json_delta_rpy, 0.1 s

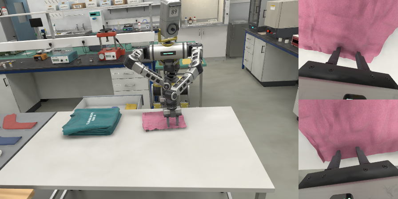R 380 -13 815, 0 0 -100, 17 -98 0, 45. L 570 22 816, 7 2 -100, -17 99 1, 46. Base. Camera 1770 46 1571, -90 -12 -42, -9 99 -8

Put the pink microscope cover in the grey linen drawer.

{"right": {"position": {"x": 0.0, "y": 0.0, "z": -1.7}}, "left": {"position": {"x": 0.1, "y": 0.0, "z": -1.2}}}
